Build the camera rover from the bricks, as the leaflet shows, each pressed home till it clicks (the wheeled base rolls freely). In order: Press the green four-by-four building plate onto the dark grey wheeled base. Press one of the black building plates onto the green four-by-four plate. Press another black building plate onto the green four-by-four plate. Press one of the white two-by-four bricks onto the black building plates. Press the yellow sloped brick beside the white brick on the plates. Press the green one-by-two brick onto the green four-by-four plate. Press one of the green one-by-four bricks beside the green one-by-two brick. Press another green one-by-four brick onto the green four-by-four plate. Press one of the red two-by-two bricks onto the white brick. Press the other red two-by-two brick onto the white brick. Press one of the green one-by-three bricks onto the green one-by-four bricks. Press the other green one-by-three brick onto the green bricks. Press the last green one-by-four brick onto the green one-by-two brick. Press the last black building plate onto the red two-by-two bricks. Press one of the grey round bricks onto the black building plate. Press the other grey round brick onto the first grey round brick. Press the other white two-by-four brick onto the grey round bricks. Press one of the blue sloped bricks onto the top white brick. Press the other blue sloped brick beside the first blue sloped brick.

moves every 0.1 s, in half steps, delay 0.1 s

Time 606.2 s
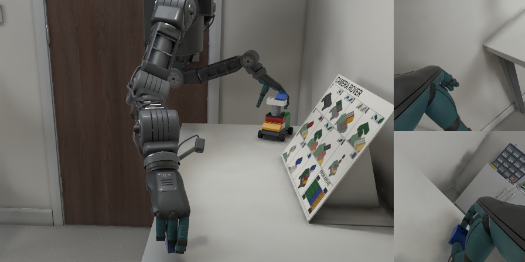C517 R494598413501600493524493403016t517523608i517565609m506544564r490541557e468556528 L583601690500600500402500518096t515512623i521394624m504394625r487393622e479576729

R537462599503466501500m500501499r500501499
R539474603503462501500
R541480604503462501500e458526554
R541480604503462501500
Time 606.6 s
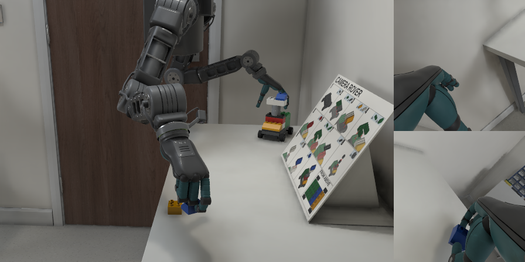C517 R501590434501600493547493412017t517523608i518565609m506545563r490542556e460564539 L583601690500600500402500518096t515512623i521394624m504394625r487393622e479576729

R542482606504462500500r500501500
R542482606504462500500
R544482605503462501500
R543480603503462501500
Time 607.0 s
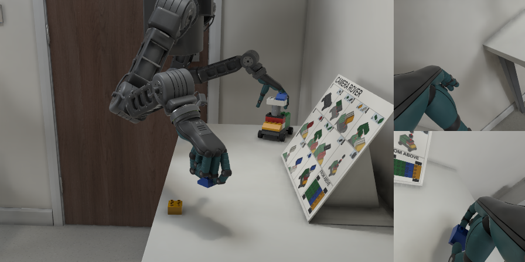C517 R510586456501600494568495427017t517523608i518565609m506545563r490543556e453568549 L583601690500600500402500518096t515512623i521394624m504394625r487393622e479576729

R541480604503462501500
R541480604503462501500
R542482606504462500500
R544482605504462500500
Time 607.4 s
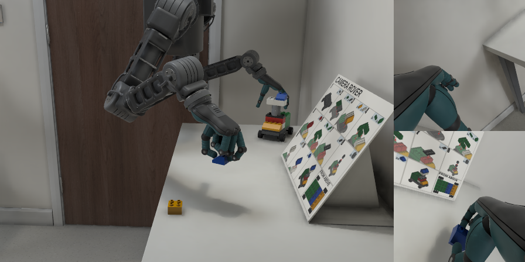C517 R518582478500600494585497448017t517523608i518565609m506545563r490543556e447569557 L583601690500600500402500518096t515512623i521394624m504394625r487393622e479576729

R544482605503462501500
R541480604503462501500
R541480604504462500500
R543480603504462499500
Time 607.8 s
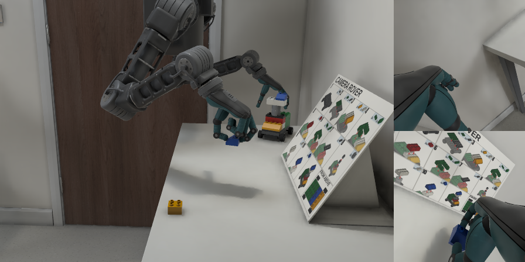C517 R527579500500600495596499472017t517523608i518565609m506545563r490543556e444569561 L583601690500600500402500518096t515512623i521394624m504394625r487393622e479576729

R543480603502462499500
R542480606503462501500
R543480603503462501500
R547480602503462501500
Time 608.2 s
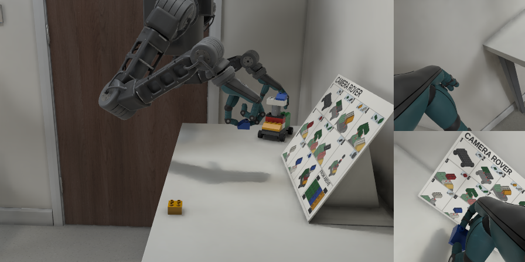C517 R535575522500600496600500499017t517523608i518565609m506545563r490543556e443568561 L583601690500600500402500518096t515512623i521394624m504394625r487393622e479576729

R550480599503462501500
R556478597503460501500e541502457
R560478593502460499500
R564478591502462499500
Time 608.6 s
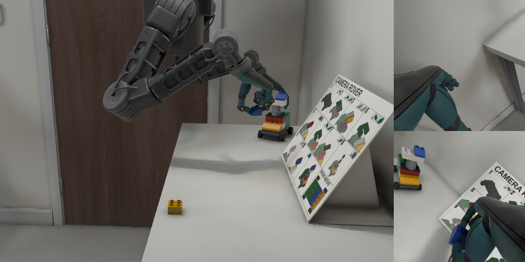C517 R546570543500600497596501527017t517523608i518565609m506545563r490543556e448568555 L583601690500600500402500518096t515512623i521394624m504394625r487393622e479576729

R560480593503464501500
R556480597503464501500
R549482601504464499500
R539482605504466499500e582502473
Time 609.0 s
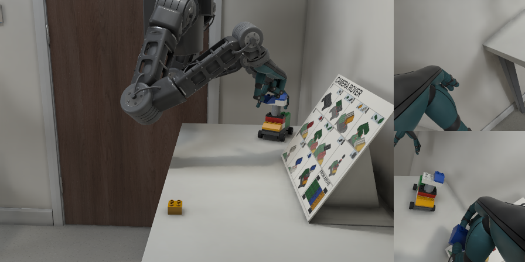C517 R558566563500600497586502552017t517523608i518565609m506545563r490543556e462567543 L583601690500600500402500518096t515512623i521394624m504394625r487393622e479576729

R532484608502466499500e586504485
R524484610502466499500e588506495
R519486613504466500500e588506507
R519492613504464500500e589510520
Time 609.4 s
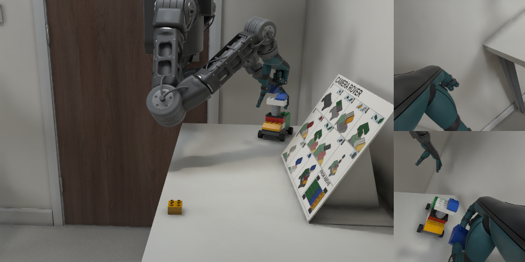C517 R564563585500600498570501571017t517523608i518565609m506545563r490543556e480567538 L583601690500600500402500518096t515512623i521394624m504394625r487393622e479576729

R523498613502462499500e591512532
R525510595502468499500
R522522569502476499500
R512524538502486499500
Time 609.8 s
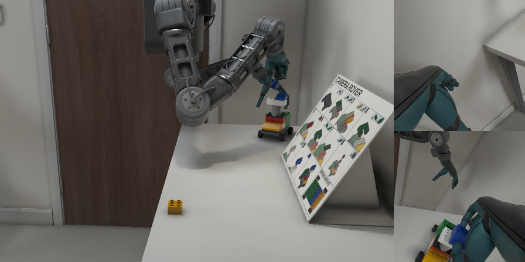C517 R568564606500600499551501586017t517523608i518565609m506545563r490543556e498569544 L583601690500600500402500518096t515512623i521394624m504394625r487393622e479576729

R504514516
hold
hold
hold
R498504501501504497500
